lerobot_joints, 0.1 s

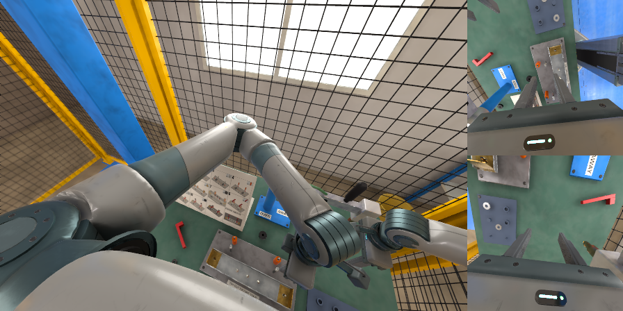R joints 78 61 -112 131 64 -70 -14, 407 -304 1012, 0 1 -100, 100 -1 0, 72. L joints 77 -5 -97 131 77 -96 41, 268 -84 1120, 2 2 -100, -99 10 -2, 44. Torso joints 939. Base. Camera 129 27 1668, 63 27 -73, 39 -92 0
{"right_j1.pos": 78.4, "right_j2.pos": 60.8, "right_j3.pos": -111.9, "right_j4.pos": 130.8, "right_j5.pos": 63.5, "right_j6.pos": -70.1, "right_j7.pos": -13.7, "right_grip.pos": 56, "left_j1.pos": 77.3, "left_j2.pos": -5.4, "left_j3.pos": -96.7, "left_j4.pos": 131.3, "left_j5.pos": 76.6, "left_j6.pos": -95.9, "left_j7.pos": 41.0, "left_grip.pos": 34, "t1.pos": 939.3, "forward.pos": 0.0, "left.pos": 0.0, "turn_left.pos": 0.0}

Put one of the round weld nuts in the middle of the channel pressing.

{"right_j1.pos": 78.4, "right_j2.pos": 60.9, "right_j3.pos": -111.9, "right_j4.pos": 130.8, "right_j5.pos": 63.5, "right_j6.pos": -70.1, "right_j7.pos": -13.6, "right_grip.pos": 56, "left_j1.pos": 81.3, "left_j2.pos": 4.6, "left_j3.pos": -94.7, "left_j4.pos": 134.7, "left_j5.pos": 79.7, "left_j6.pos": -95.3, "left_j7.pos": 28.9, "left_grip.pos": 34, "t1.pos": 939.2, "forward.pos": 0.1, "left.pos": 0.0, "turn_left.pos": 0.0}
